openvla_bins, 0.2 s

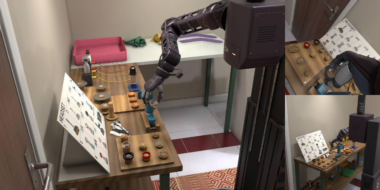R 47 29 1216, 4 88 46, -89 24 -38, 38, tips 13 14 104, 18 64 105, 3 65 105, -10 59 102, -23 71 92. Base. Camera 1557, -4 -89 -46

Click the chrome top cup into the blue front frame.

123 94 141 127 112 120 72 128 128 128 128 128 128 128 128 128 128 128 128 128 128 128 128 128 128
